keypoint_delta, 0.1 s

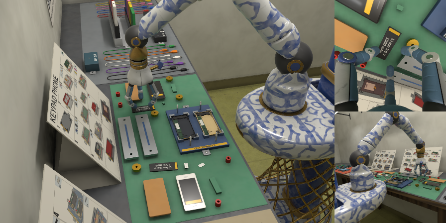R -98 722 984, 1 100 0, 18 0 -98, 48, tips 0 -32 146, 28 16 147, -28 16 147. Base. Camera 768, -1 62 79, 100 1 0

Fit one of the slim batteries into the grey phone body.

R499508500498500505502501497t500500500i500500500m500501500 B500500500
